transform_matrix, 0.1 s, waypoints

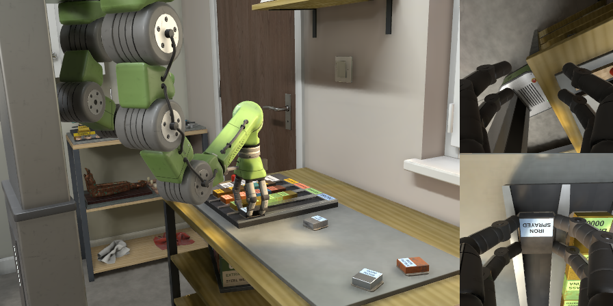R 422 1 48, 0 0 -100, 8 100 0, 35, tips 19 -25 146, 18 26 146, -18 26 146, -18 -25 147. L 358 444 132, 0 0 -100, 84 -54 0, 58, tips 18 38 147, 18 -37 147, -18 -37 147, -18 36 147. Base. Camera -228 -1062 498, 47 85 -23, 87 -49 -4
right matrix: -0.997 0.076 -0.001 0.422 0.076 0.997 0.002 0.001 0.002 0.002 -1.000 0.048; gripper: 0.035; thumb: 0.019 -0.025 0.146; index: 0.018 0.026 0.146; middle: -0.018 0.026 0.146; ring: -0.018 -0.025 0.147
left matrix: 0.539 0.842 -0.001 0.358 0.842 -0.539 0.000 0.444 0.000 -0.001 -1.000 0.132; gripper: 0.058; thumb: 0.018 0.038 0.147; index: 0.018 -0.037 0.147; middle: -0.018 -0.037 0.147; ring: -0.018 0.036 0.147
base: 0.000 0.000 0.000

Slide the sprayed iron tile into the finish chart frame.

right matrix: -0.996 0.087 -0.001 0.424 0.087 0.996 -0.003 0.000 0.000 -0.003 -1.000 0.048; gripper: 0.037; index: 0.018 0.027 0.146; middle: -0.018 0.027 0.146; ring: -0.018 -0.026 0.146
left matrix: 0.545 0.838 -0.001 0.358 0.838 -0.545 -0.001 0.444 -0.002 0.000 -1.000 0.132; thumb: 0.018 0.037 0.147; ring: -0.018 0.037 0.147
base: -0.001 0.000 0.000
